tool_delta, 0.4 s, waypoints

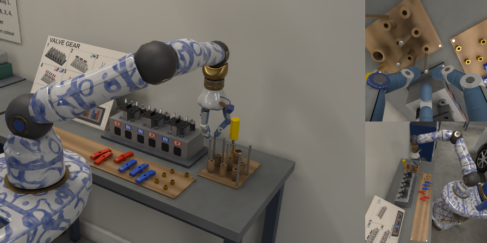R 110 602 1209, 0 100 1, -100 0 3, 19, tips 0 -18 147, 15 9 146, -15 9 146. Base. Camera 737, 2 43 90, 100 -4 0

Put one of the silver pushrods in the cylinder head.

R500500519500500500501t500500500i500500500m500500500 B500500500
